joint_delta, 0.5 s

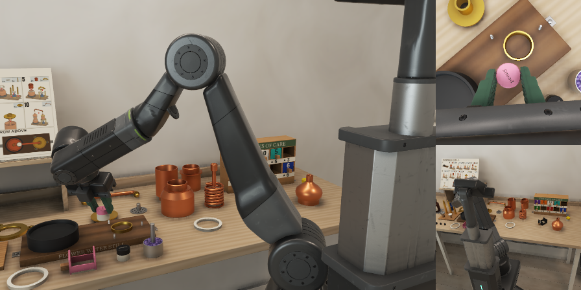R joints -56 35 85 -33 65 107, 479 332 109, 41 -29 -87, -58 -81 0, 33. Torso joints 312. Base. Camera -522 434 506, 89 -39 -23, -40 -92 0

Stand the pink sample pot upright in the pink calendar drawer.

R446633264644790854495 B500500500
